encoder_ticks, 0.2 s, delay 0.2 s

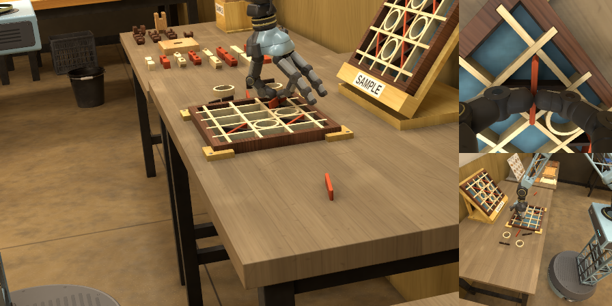R joints 20 50 10 105 -22 21 55, 718 -148 46, 11 -3 -99, 64 -76 9, 0, tips 0 -14 158, 30 108 169, 0 9 160, -30 108 169. Torso joints 624. Camera 141 -1736 508, 25 91 -34, 95 -30 -9
2280,2613,2163,3245,1799,2284,2679,0,0,-14,158,30,108,169,0,9,160,-30,108,169,624

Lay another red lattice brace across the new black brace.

2278,2620,2159,3243,1798,2277,2680,1,0,-12,157,30,109,169,0,6,158,-30,109,169,624
